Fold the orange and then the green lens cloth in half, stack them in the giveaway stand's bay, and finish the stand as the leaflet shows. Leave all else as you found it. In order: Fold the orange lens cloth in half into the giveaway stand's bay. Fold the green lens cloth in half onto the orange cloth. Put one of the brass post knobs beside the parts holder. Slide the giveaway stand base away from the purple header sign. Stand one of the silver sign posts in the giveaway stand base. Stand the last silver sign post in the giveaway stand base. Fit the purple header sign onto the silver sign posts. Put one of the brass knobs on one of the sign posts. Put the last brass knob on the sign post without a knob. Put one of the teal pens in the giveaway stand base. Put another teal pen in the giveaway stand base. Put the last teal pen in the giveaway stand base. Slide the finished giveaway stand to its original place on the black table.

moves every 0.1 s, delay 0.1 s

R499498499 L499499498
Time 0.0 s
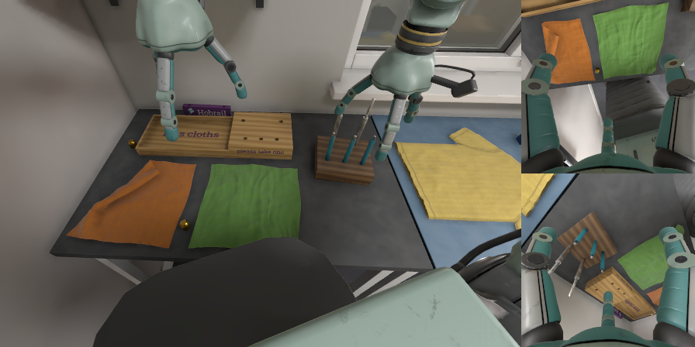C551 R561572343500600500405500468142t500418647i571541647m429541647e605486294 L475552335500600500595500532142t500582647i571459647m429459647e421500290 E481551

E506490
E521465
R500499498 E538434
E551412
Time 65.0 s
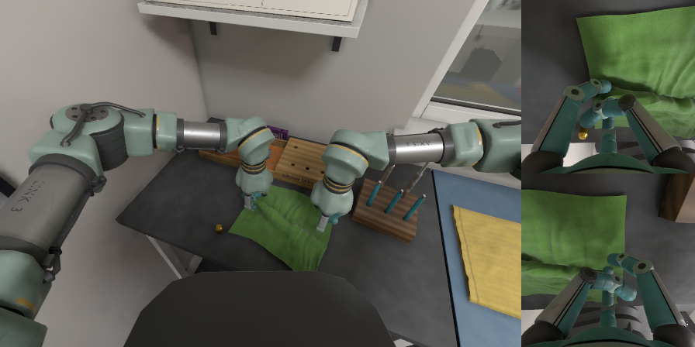C547 R539629330500600501557501418021t500528603i507504647m483510647e604552310 L495634348501600501599499511014t500471602i505499645m490495647e431556323 E499547

Rm479512502
Rm479512500
Rm480511498 Lt500500501
Rt500500501m484509497
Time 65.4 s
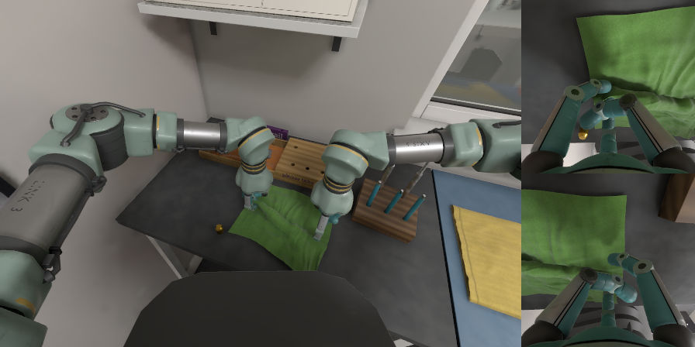C547 R539629330500600501557501418041t500528601i507504647m457525652e604552310 L495634348501600501599499511013t500472600i505499645m490495647e431556323 E499547

Rm485509495 Lt500499502
Rt500500502m489507496
Rt500500501m493504497
hold
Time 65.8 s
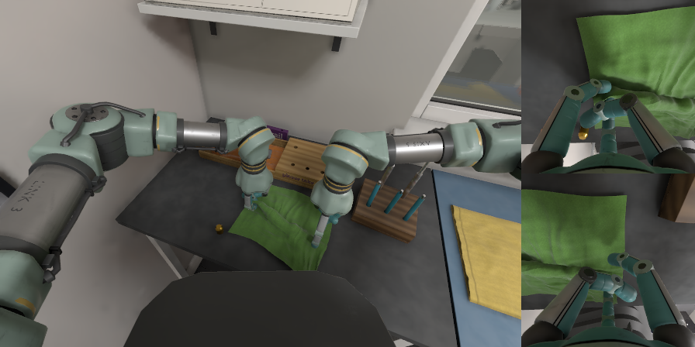C547 R539629330500600501557501418055t500528602i507504647m439536648e604552310 L495634348501600501599499511014t500472602i505499645m490495647e431556323 E499547

Lt500500499
Lt500501498
R499503499
R499507499
R500511499
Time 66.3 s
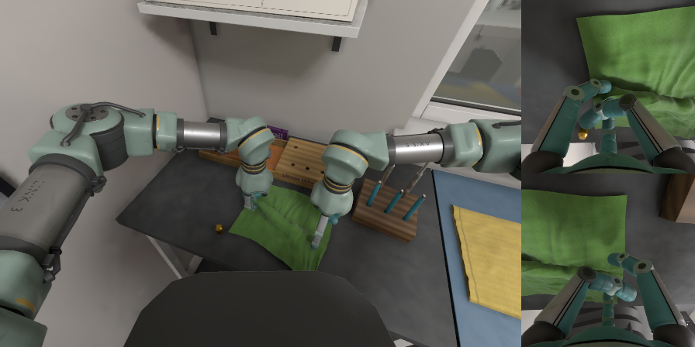C547 R539630330500600501557501418058t500528602i507504647m436537647e604552310 L495634348501600501599499511013t500472601i505499645m490495647e431556323 E499547

R500512499 Lt500500501
R500511499 Lt500499502
R499508499
hold
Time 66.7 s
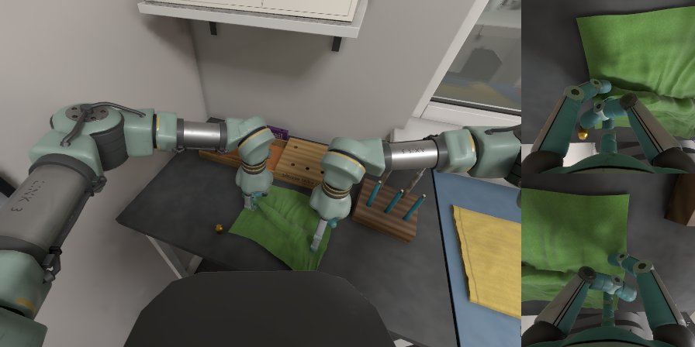C547 R539634330500600501557501418058t500528602i507504647m436537647e604554310 L495634348501600501599499511014t500472602i505499645m490495647e431556323 E499547

hold
Lt500500499
Lt500501498
hold
hold
